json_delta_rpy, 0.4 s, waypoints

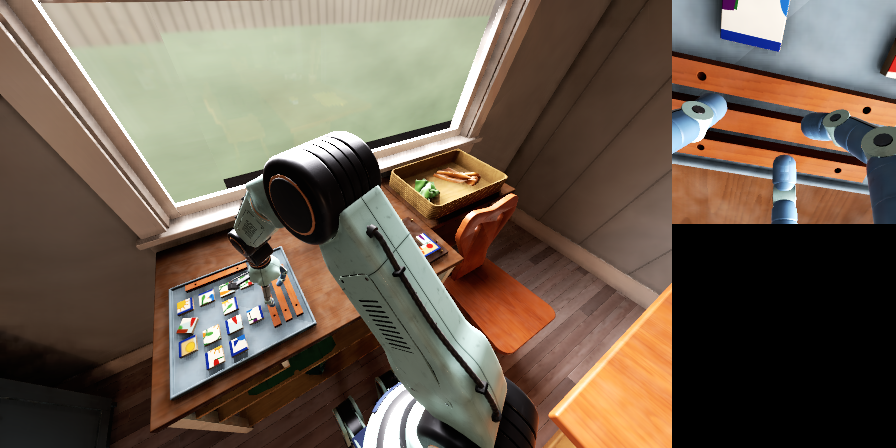R 452 184 60, 0 -1 -100, 95 -31 0, 50, tips 0 -52 146, 20 11 146, -20 12 146. Base. Camera 45 172 717, 61 -33 -72, -48 -88 0

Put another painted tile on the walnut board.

{"arm": {"position": {"x": 25.4, "y": 146.7, "z": -6.3}, "rotation": {"roll": 0.6, "pitch": 0.0, "yaw": -5.5}, "thumb": {"thumb_x": 0.0, "thumb_y": -0.3, "thumb_z": 0.0}, "index": {"index_x": 0.1, "index_y": 0.0, "index_z": 0.0}, "middle": {"middle_x": 0.0, "middle_y": 0.1, "middle_z": -0.1}}}
